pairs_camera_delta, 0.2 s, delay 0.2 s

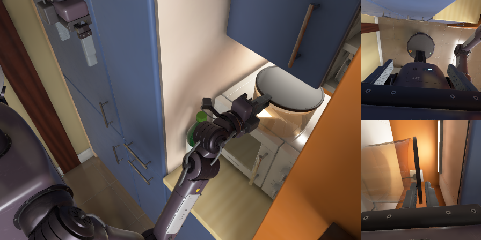R 234 -53 828, 77 -45 44, 4 -66 -75, 16. L -226 -162 660, 0 64 77, 66 58 -48, 110. Camera 1040, 0 -64 -77

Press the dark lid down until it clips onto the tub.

R: position x=-12 y=+5 z=-9 | L: position x=+0 y=+0 z=+0 rotation rx=+0.0 ry=+0.1 rz=+0.0
